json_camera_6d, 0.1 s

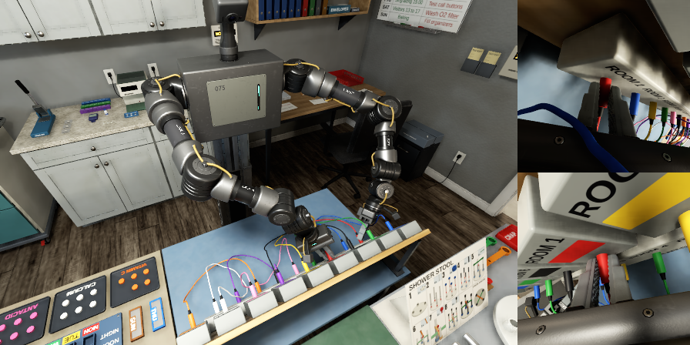R 234 278 820, 59 66 47, -80 50 33, 13. L 415 260 987, -32 94 14, -58 -7 -81, 12. Base. Camera 944, -1 -77 -64
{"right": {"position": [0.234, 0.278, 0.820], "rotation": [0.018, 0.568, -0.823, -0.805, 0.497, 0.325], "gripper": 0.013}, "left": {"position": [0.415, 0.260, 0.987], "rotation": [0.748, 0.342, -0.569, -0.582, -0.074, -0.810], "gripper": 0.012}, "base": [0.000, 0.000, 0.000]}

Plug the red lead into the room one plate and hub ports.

{"right": {"position": [0.232, 0.277, 0.821], "rotation": [0.017, 0.568, -0.823, -0.805, 0.496, 0.325], "gripper": 0.026}, "left": {"position": [0.415, 0.258, 0.986], "rotation": [0.749, 0.340, -0.569, -0.582, -0.075, -0.810], "gripper": 0.026}, "base": [0.000, 0.000, 0.000]}
